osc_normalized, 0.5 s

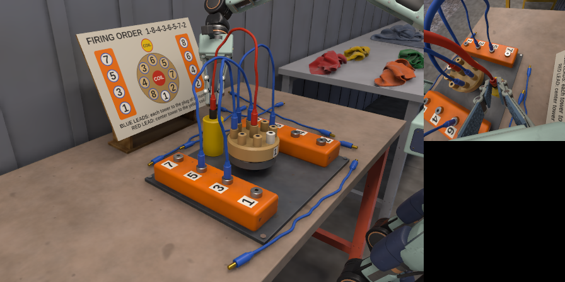R 570 294 976, -35 51 -79, 82 58 1, 16. Base. Camera -32 1007 1311, 58 -68 -45, -76 -65 0

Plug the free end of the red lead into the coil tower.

[0.003, -0.001, 0.037, 0.015, 0.000, 0.000, 0.62, 0.000, 0.000, 0.000]
